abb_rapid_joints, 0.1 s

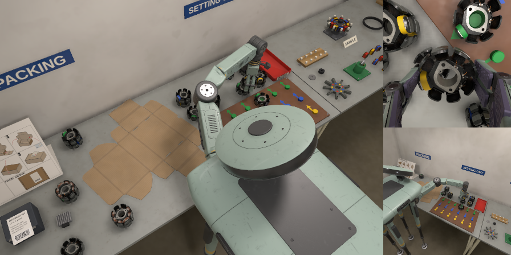R joints 16 106 93 65 75 94 48, 641 -478 98, 1 0 -100, -77 64 -1, 81. Torso joints 567. Base. Camera -101 362 1225, 48 -31 -82, -55 -84 0
MoveAbsJ [15.9,106.4,92.5,65.0,74.7,94.3,48.4], vmax, fine, tool0;
g_MoveTo 81.0;
Set_torso [566.7];
Set_base [0.0,0.0,0.0];

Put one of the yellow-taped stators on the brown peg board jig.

MoveAbsJ [11.7,108.9,90.1,79.4,71.5,93.3,32.6], vmax, fine, tool0;
g_MoveTo 71.8;
Set_base [-0.1,0.0,0.0];
